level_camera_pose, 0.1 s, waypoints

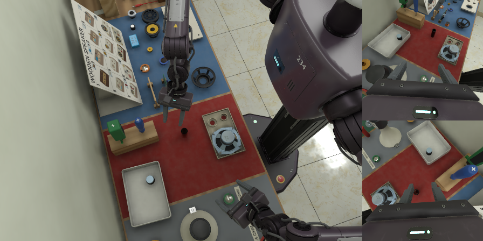R -55 966 390, -13 87 -48, -97 0 26, 47. L 131 952 129, -47 71 53, 75 0 67, 84. Base. Camera 1149, -2 93 37, 100 3 0
R486742348487587452403500526047 L533738282453571553575500567084 B500500500

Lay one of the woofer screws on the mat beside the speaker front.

R496747349494584446401500512035 B501501500
